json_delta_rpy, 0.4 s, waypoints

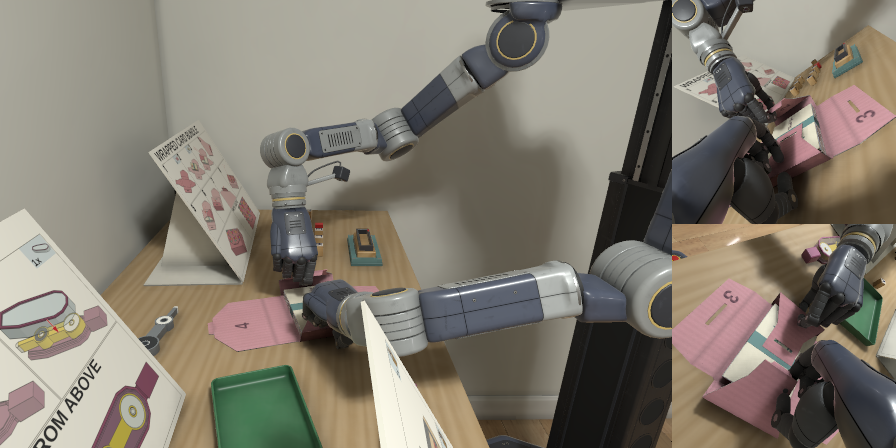R 498 -211 44, -1 -30 -95, 5 95 -30, 0, tips 17 37 105, 19 52 109, 6 44 63, -10 42 56, -22 41 51. L 482 -79 14, 4 -45 -89, -9 89 -45, 5, tips 17 -33 105, 18 -62 105, 7 -44 66, -10 -40 60, -22 -40 54. Base. Camera 702 508 430, -33 -88 -35, -94 35 2

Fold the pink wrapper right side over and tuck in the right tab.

{"right": {"position": {"x": -0.6, "y": -16.5, "z": 22.1}, "rotation": {"roll": 8.7, "pitch": -0.2, "yaw": 0.0}, "grip": 0.08, "thumb": {"thumb_x": -0.1, "thumb_y": -8.7, "thumb_z": 1.0}, "index": {"index_x": -0.9, "index_y": 11.4, "index_z": -0.8}, "middle": {"middle_x": 0.0, "middle_y": -0.8, "middle_z": 2.0}, "ring": {"ring_x": 0.1, "ring_y": -1.1, "ring_z": 2.7}, "little": {"little_x": 0.0, "little_y": -1.0, "little_z": 2.1}}, "left": {"position": {"x": -0.9, "y": -0.9, "z": -2.6}, "rotation": {"roll": 0.3, "pitch": 0.1, "yaw": -0.1}, "thumb": {"thumb_x": -0.3, "thumb_y": 0.2, "thumb_z": -0.5}, "index": {"index_x": -0.9, "index_y": -0.7, "index_z": 1.3}, "middle": {"middle_x": 0.0, "middle_y": 0.0, "middle_z": 0.4}, "ring": {"ring_x": -0.1, "ring_y": -0.6, "ring_z": -0.3}, "little": {"little_x": 0.2, "little_y": 0.0, "little_z": 0.1}}}
